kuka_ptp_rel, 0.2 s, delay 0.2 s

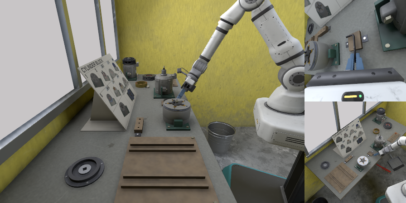R joints 1 31 124 88 38 84, 566 125 23, 34 61 -72, 36 -79 -50, 5. Torso joints 435. Base. Camera 321 922 369, 42 -81 -40, -89 -45 -1

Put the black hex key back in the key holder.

PTP_REL {A1 0.06, A2 0.47, A3 -0.32, A4 -0.40, A5 0.20, A6 0.19}
GRIP(0.0)
